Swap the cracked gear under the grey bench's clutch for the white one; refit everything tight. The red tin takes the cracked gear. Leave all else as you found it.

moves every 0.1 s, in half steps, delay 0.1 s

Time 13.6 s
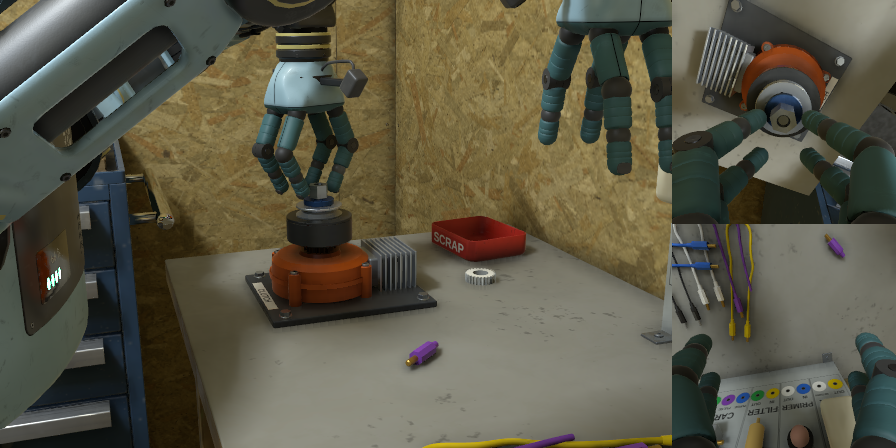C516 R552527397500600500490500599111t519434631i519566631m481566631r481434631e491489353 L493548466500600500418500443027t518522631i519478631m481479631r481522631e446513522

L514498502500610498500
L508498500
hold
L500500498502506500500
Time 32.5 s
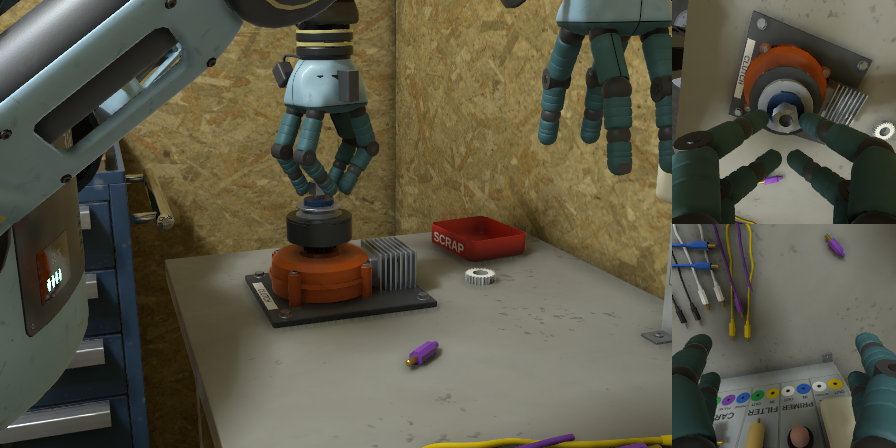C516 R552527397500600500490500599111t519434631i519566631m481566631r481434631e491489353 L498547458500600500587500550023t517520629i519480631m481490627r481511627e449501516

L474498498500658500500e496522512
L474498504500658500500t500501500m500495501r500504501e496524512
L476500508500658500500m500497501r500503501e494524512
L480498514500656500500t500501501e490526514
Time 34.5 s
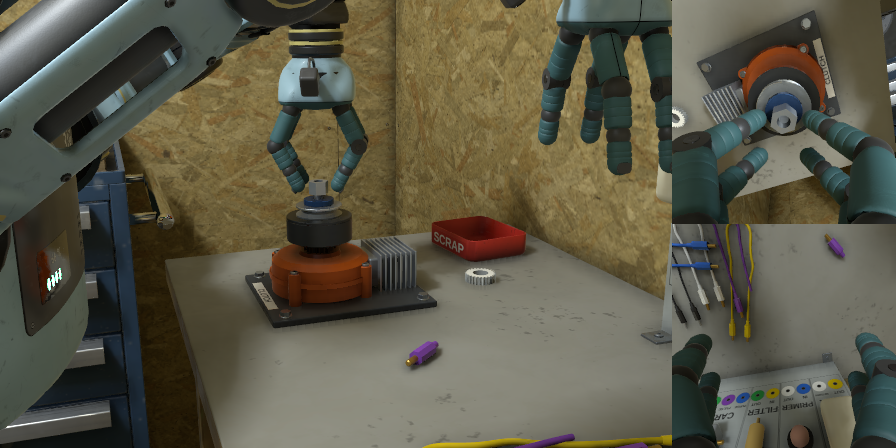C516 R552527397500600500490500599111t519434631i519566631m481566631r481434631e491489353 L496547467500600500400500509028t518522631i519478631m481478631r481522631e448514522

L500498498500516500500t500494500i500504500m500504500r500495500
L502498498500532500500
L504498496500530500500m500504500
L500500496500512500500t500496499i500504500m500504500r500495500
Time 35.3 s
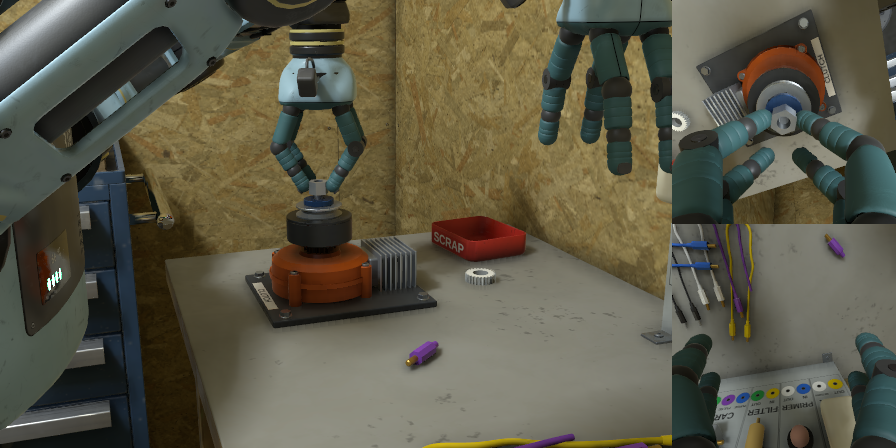C516 R552527397500600500490500599111t519434631i519566631m481566631r481434631e491489353 L496547467500600500400500505017t518516631i519483631m481485631r481515631e448514522

L478498488500356500500t500468479i500544466m500541467r500459466
L480496484500354500500t500473484i500539473m500528479r500472478
L484496480500352500500t500475487i500537476m500526482r500474482e498484496
L486496478500352500500t500476488i500536477m500525483r500475483
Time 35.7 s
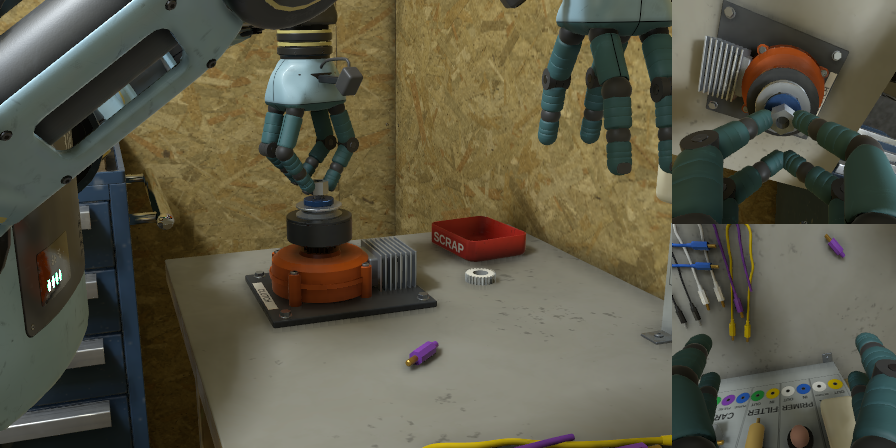C516 R552527397500600500490500599111t519434631i519566631m481566631r481434631e491489354 L493547466500600500425500434012t518513629i519485630m481495626r481504626e446513522

L490496476500352500500t500477488i500536478m500524484r500476484
L494496476500352500500i500535479m500523485r500477485
L500496476500352500500t500478489i500533481m500522486r500478486e510476488
L504496476500352500500t500479490i500532482m500521487r500479487e510474488
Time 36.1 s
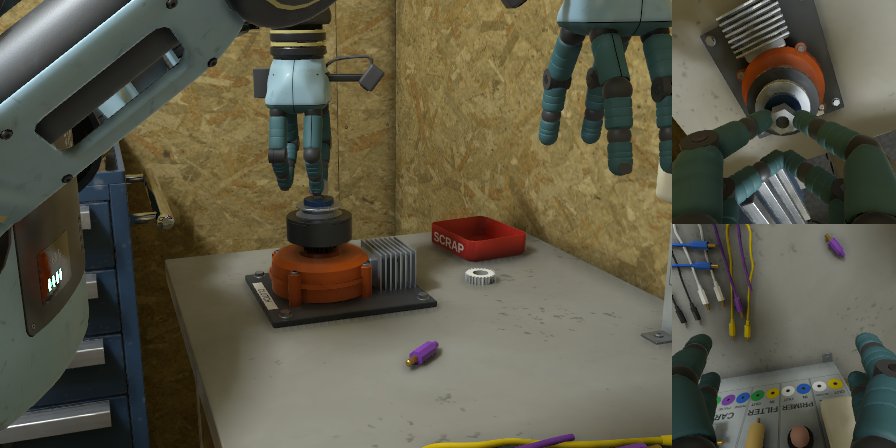C516 R552527397500600500490500599111t519434631i519566631m481566631r481434631e491489353 L492547462500600500497500400012t519513630i519485630m481495627r481505627e447510521

L508496478500352500500t500480491i500531483m500520488r500480488e512472486
L510498480500354500500i500530483m500519488r500481488e512474486
L514498484500354500500t500481491i500529484m500519489r500481489e512476486
L516498486502354500500i501528485m500518490r500482490e510476486
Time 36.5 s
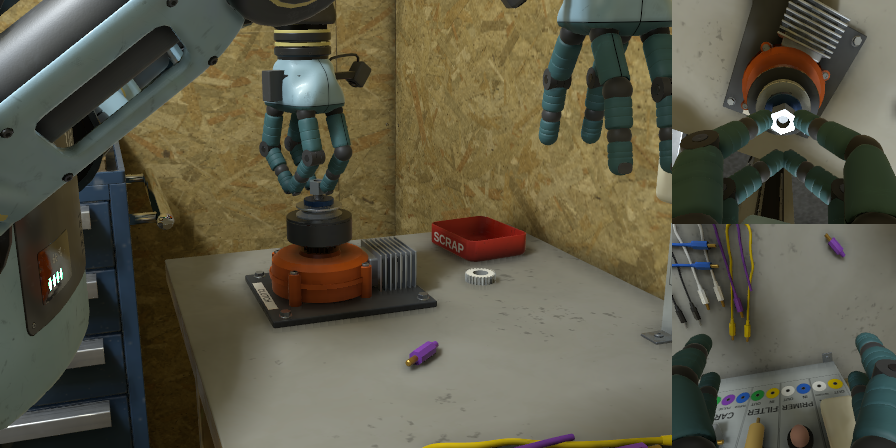C516 R552527398500600500490500599111t519434631i519566631m481566631r481434631e491489353 L493547459499600500571500430013t519514630i519485630m481494627r481505627e448506519

L518496490502352500500t500482492i501527486m500517491r500483491e510478486
L520498496502352500500i501527486m500516491r500484491e506478486
L518496500500352498500i501526487e500480490
L518496504500352498500t499483493i501524488m500514492r500486492
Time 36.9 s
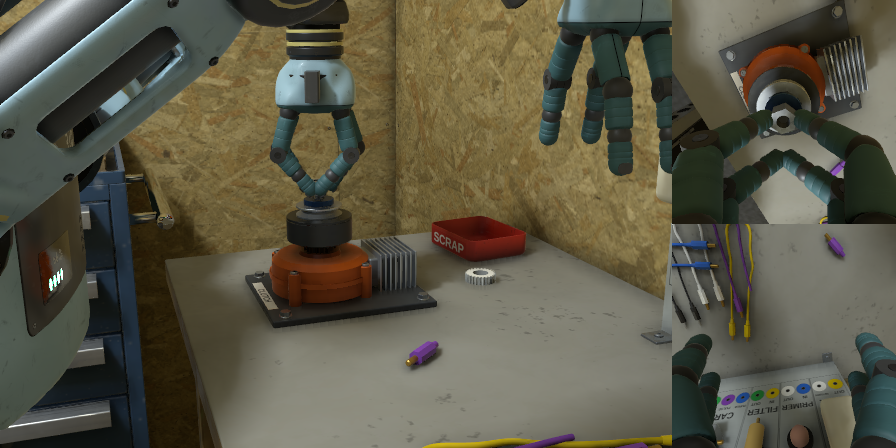C516 R552527398500600500490500599111t519434631i519566631m481566631r481434631e491489353 L496547458499600500600501504013t519514630i519485630m481494627r481505627e449502517

L516496508500352500500t499484494i501523489m500513493r500487493
L514498512500352500500i501522489m500512493r500488493
L510498514500352500500t500485494i501521490m500511494r500489494e490486496
L506496516500360500500t500486494i501519492m500510495r500491495e488486496
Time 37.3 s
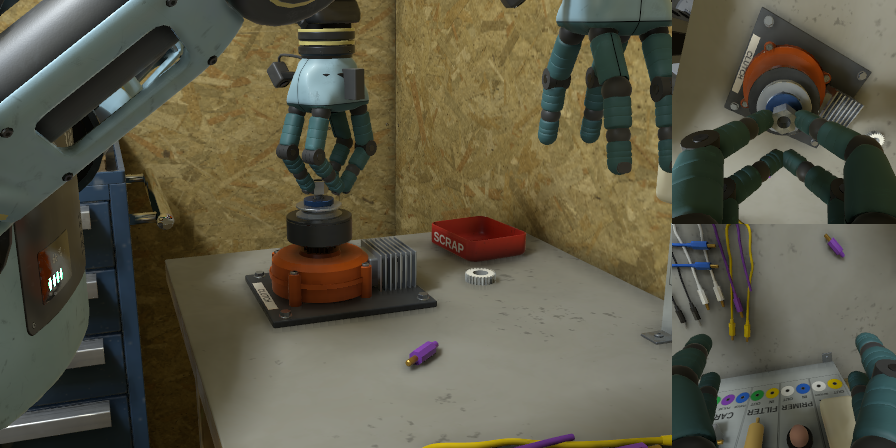C516 R552527398500600500490500599111t519434631i519566631m481566631r481434631e491489353 L499547460500600500565500576013t518515631i519485630m481494627r481505627e449500516

L502494512500398500500t500487495i501518493m500508496r500492496
L500490506500442500500t500488495i501517493r500493496
Li501517493m500507497
Lt500489496i501516493m500506497r500494497
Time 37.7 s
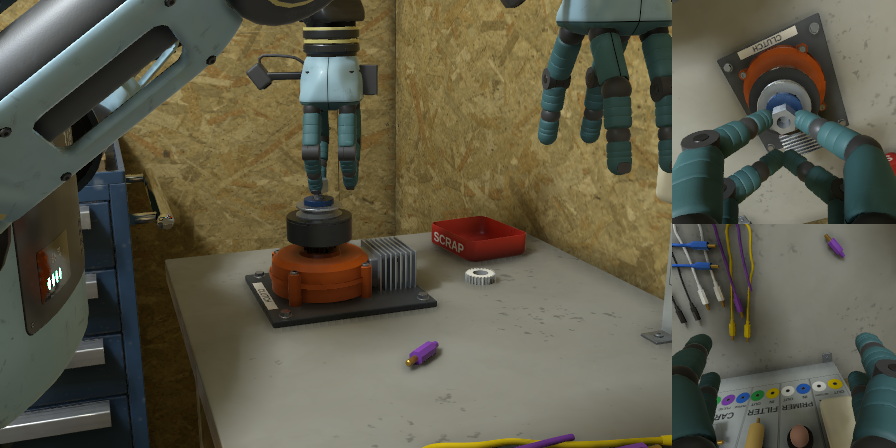C516 R552527398500600500490500599111t519434631i519566631m481566631r481434631e491489353 L500546462500600499508500600014t518515631i519485631m481494627r481505628e446499516

Li501516493
Li501516493
Li501516493
Li501516493
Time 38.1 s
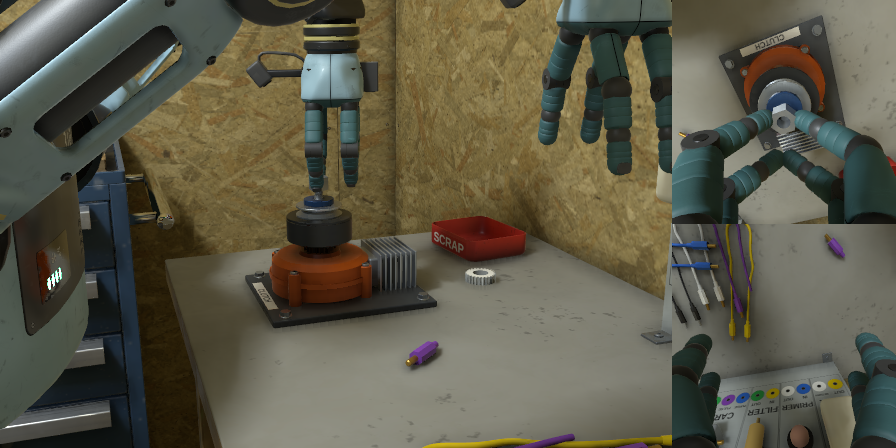C516 R552527398500600500490500599111t519434631i519566631m481566631r481434631e491489353 L500546462500600500506500600014t518515631i519485631m481494628r481506627e446498516

L500494500i502516493
L502486504i502516493
L508480524500498500500i502516493
L521480552500494500500i502516493
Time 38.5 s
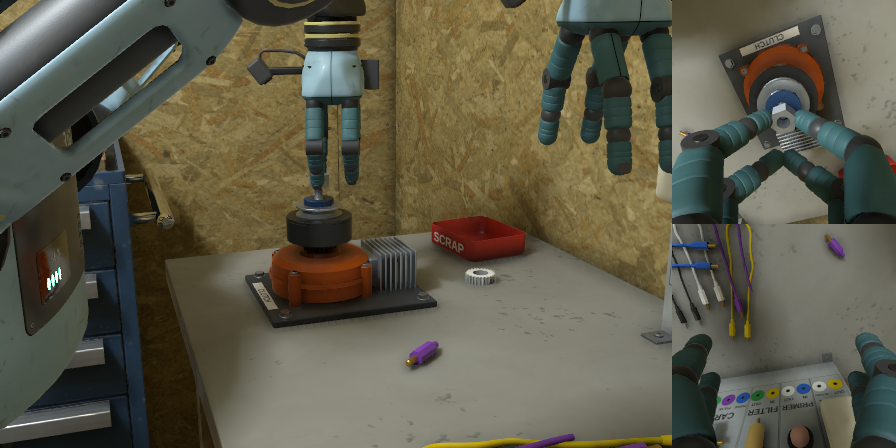C516 R552527397500600500490500599111t519434631i519566631m481566631r481434631e491489353 L501545463500600499506500600014t518515631i519484631m481494628r481506627e446498516

L531498580500492500500i502516493
L537526599502490500500i502516493
L542556609502490500500i502516493
L542578611502488500500i502516493
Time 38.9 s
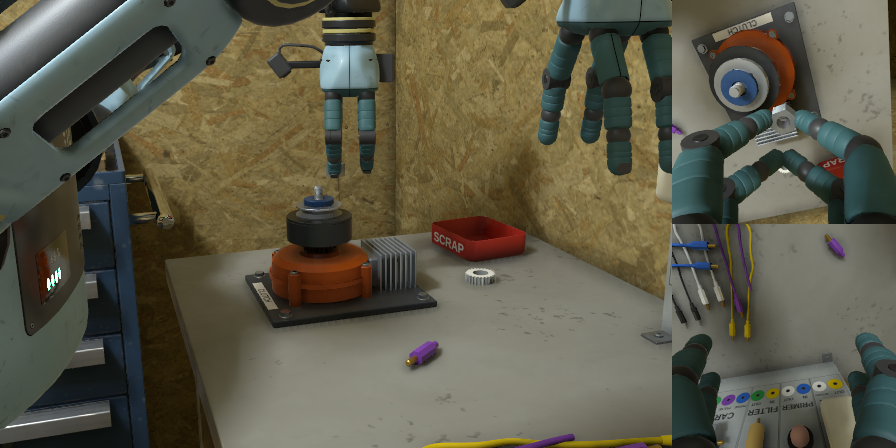C516 R552527397500600500490500599111t519434631i519566631m481566631r481434631e491489353 L506545475500600499501501600014t518514631i519484631m481494628r481506627e445502518

L542592611502488500500i502516493
L542598609502488500500i502516493
L540598603502490498500i502516493e502556516
L535596595502490498500i502516493
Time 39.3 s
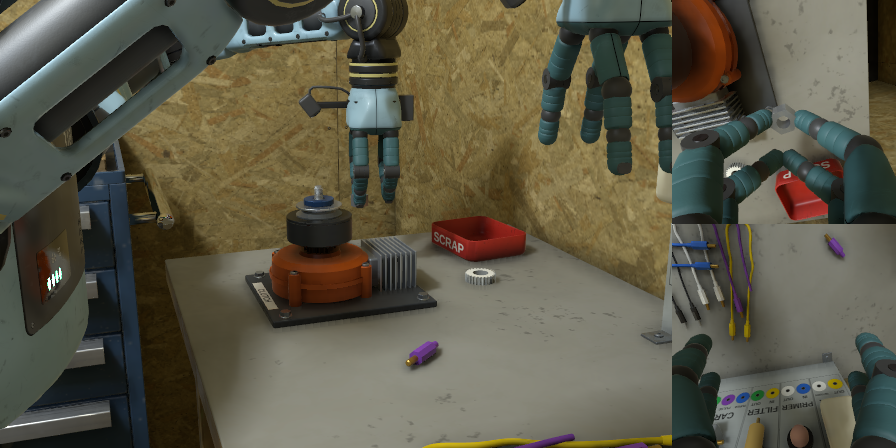C516 R552527397500600500490500599111t519434631i519566631m481566631r481434631e491489353 L515561495499600499494501600014t518514631i519484631m481494628r481506627e443512523

L527584580i502516493
L519568560502494498500i502516493
L513550536i502516493
L506538518i502516493e506518502
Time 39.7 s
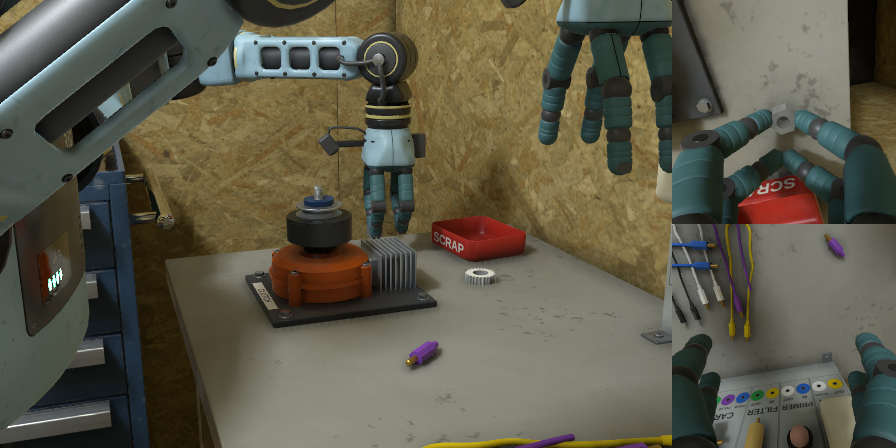C516 R552527398500600500490500599111t519434631i519566631m481566631r481434631e491489353 L519574506500600499491501600014t518514631i519484631m481494628r481506627e444518524

L502526506i502516493e506516502
Li502516493
Li502516493
Li502516493
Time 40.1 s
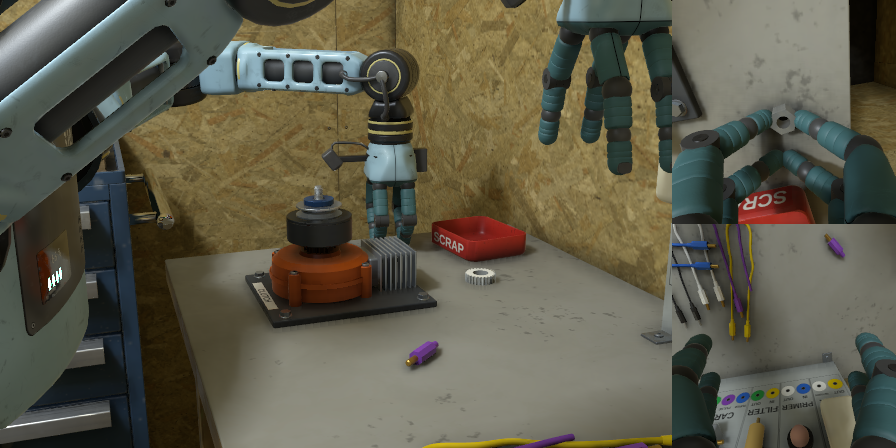C516 R552527398500600500490500599111t519434631i519566631m481566631r481434631e491489353 L519577507500600499491501600014t518514631i519484631m481494628r481506627e444520524

Lt500490496i502516493
Li502515493
Lt500492497i502512495m500504498r500496498
Lt500498499i501504498m500501499r500499499
L498500498500498500500t500501500i500499500m500499500r500501500
Lt500503500i500497500m500497500r500503500
L498496498t500505500i500495500m500495500r500505500
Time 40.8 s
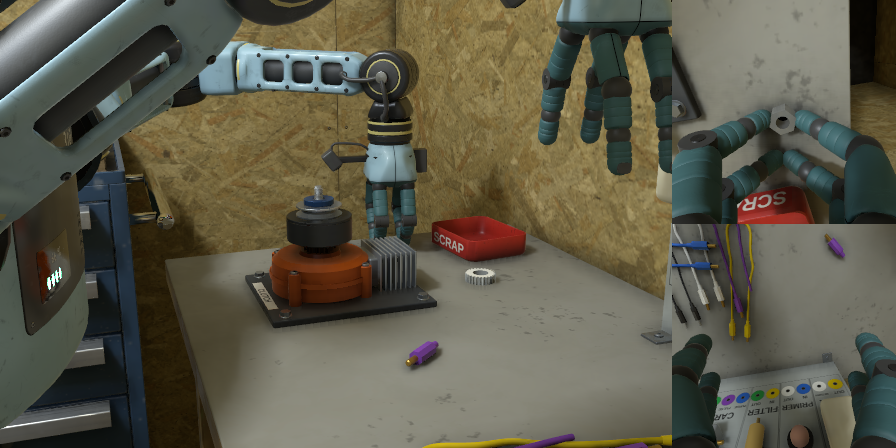C516 R552527397500600500490500599111t519434631i519566631m481566631r481434631e491489353 L519577507500600499490501600017t518515631i519482631m481492628r481507628e444520524

L498484498t500518500i500483500m500481502r500520502
L498466496502502500500t500534499i500473500m500468503r500533503
L500436488t500530500i500473500m500465503r500536503
L500410480t500518500
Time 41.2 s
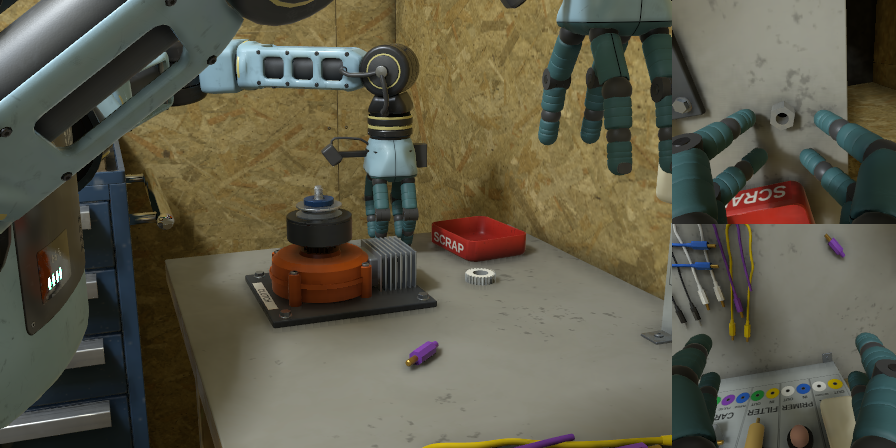C516 R552527398500600500490500599111t519434631i519566631m481566631r481434631e491489353 L519574507500600500490500600058t518539631i519465631m481472631r481528631e444519524

L502380470500502500500t500505500m500485500r500515500
L501362462500504500500
L499356456
L493364446500506500500e526444474
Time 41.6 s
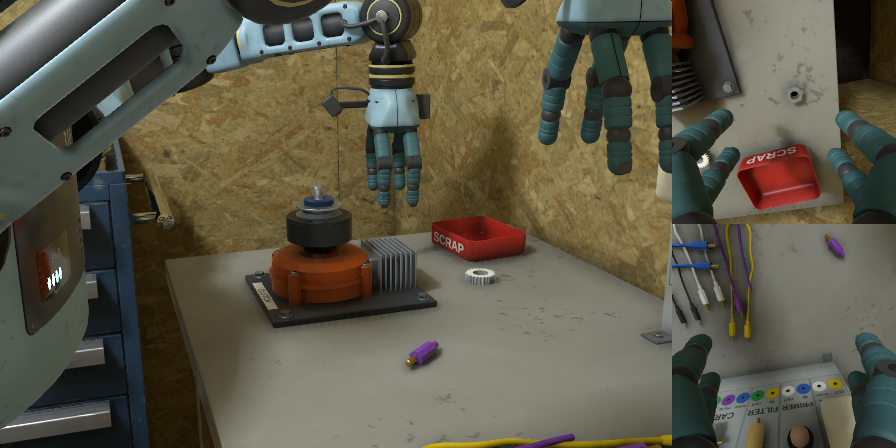C516 R552527397500600500490500599111t519434631i519566631m481566631r481434631e491489353 L520556503500600500492500600082t518549631i519451631m481452631r481548631e446515523

L479394424500508500500r500501500e516452478
L461430401500512500500e508460482
L444464377500514502500
L432486365500516502500
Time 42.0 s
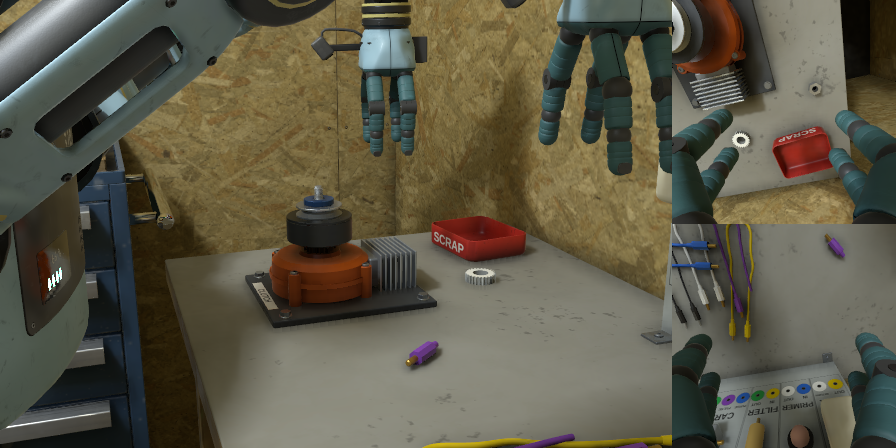C516 R552527397500600500490500599111t519434631i519566631m481566631r481434631e491489353 L516540491501600500496500600082t518549631i519451631m481452631r481549631e448507519

L422500363498518502500
L418512371498518502500
L418534395498514502500
L425558423498510502500
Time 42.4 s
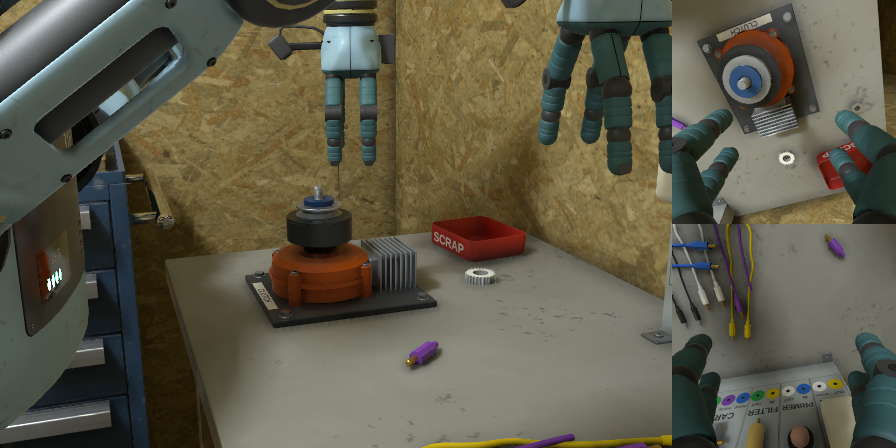C516 R552527397500600500490500599111t519434631i519566631m481566631r481434631e491489353 L504539470501600501506499600082t518549631i519451631m481452631r481549631e448504518

L445582455498506502500
L468594476
L486586490e496526512
L494566494498502500500
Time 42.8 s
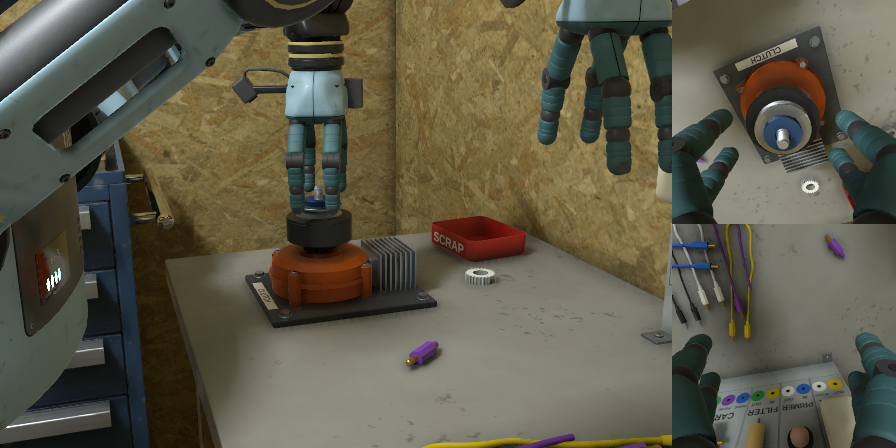C516 R552527397500600500490500599111t519434631i519566631m481566631r481434631e491489354 L496552463500600501509499600082t518549631i519451631m481452631r481549631e447507520

L496538496
L496518496
hold
hold
